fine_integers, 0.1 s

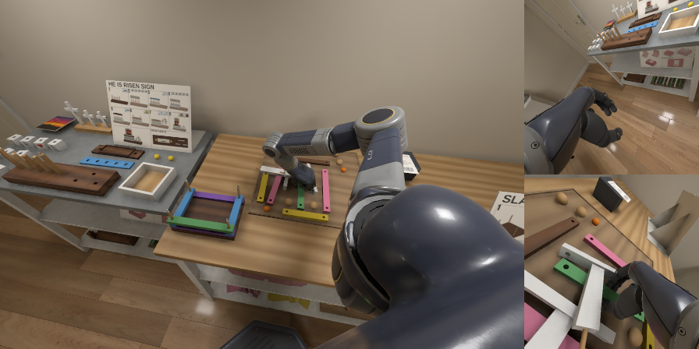R 430 -461 21, 1 0 -100, -68 -73 0, 19, tips 15 30 124, 23 64 125, 7 64 125, -10 40 63, -21 39 57. L 386 410 221, 0 0 -100, -99 -17 0, 32, tips 15 -23 124, 23 -70 125, 7 -70 125, -10 -40 66, -22 -39 59. Base. Head -34 46. Camera 99 -45 620, 57 -39 -72, -56 -83 0
43047,-46115,2132,-29243,11429,-92,1899,1528,3016,12397,2323,6407,12526,667,6424,12473,-966,4036,6342,-2137,3912,5737,38570,41016,22061,-24038,20220,-20,3168,1510,-2346,12447,2334,-6984,12504,651,-7044,12506,-985,-4016,6582,-2170,-3909,5925,0,0,0,-6001,8043

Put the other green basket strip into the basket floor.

43007,-46140,2575,-29233,11424,-95,376,1721,4982,11733,2253,5321,12223,546,5435,12169,-968,4039,6128,-2037,4012,5437,38555,41001,22066,-24041,20223,-5,3221,1515,-2320,12430,2333,-6989,12501,645,-7073,12516,-989,-4008,6585,-2101,-3890,5842,4,10,1,-5994,8041
